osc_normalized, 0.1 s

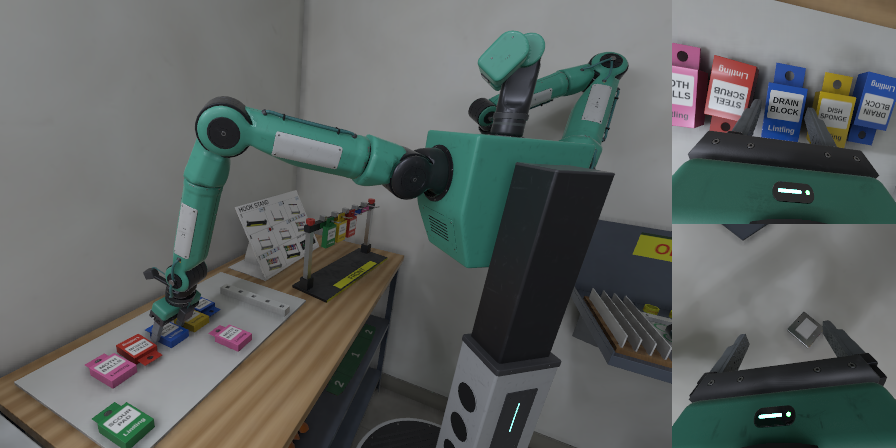R 362 -284 552, 25 -78 -57, 25 63 -74, 110. L 189 812 36, 24 31 -92, 78 -63 -1, 65. Base. Camera -608 605 608, 91 -27 -31, -25 -96 9

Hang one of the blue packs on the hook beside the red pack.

[0.000, 0.000, 0.000, 0.000, 0.000, 0.000, -1.00, 0.003, -0.001, -0.016, 0.000, 0.000, 0.000, -0.18, 0.000, 0.000, 0.000]
